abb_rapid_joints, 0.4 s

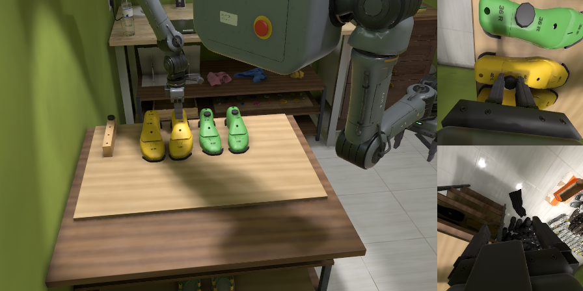R joints -1 0 5 100 0 -99 -4, 425 -277 161, 0 0 -100, 0 -100 0, 94. L joints 30 89 -99 106 -22 -15 -126, 154 513 106, 0 0 -100, -68 -74 0, 26. Torso joints 641. Base. Camera -768 -568 892, 61 57 -55, 68 -73 -1
T_ROB_R: MoveAbsJ [-1.2,-0.1,4.6,100.2,-0.2,-99.0,-4.4], vmax, fine, tool0;
T_ROB_R: g_MoveTo 94.0;
T_ROB_L: MoveAbsJ [30.1,89.3,-98.8,105.9,-22.0,-15.3,-126.4], vmax, fine, tool0;
T_ROB_L: g_MoveTo 26.3;
Set_torso [641.3];
Set_base [0.0,0.0,0.0];

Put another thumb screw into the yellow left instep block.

T_ROB_L: MoveAbsJ [28.9,89.3,-97.5,105.8,-22.1,-15.2,-167.7], vmax, fine, tool0;
T_ROB_L: g_MoveTo 0.3;
Set_base [0.0,-0.1,0.0];
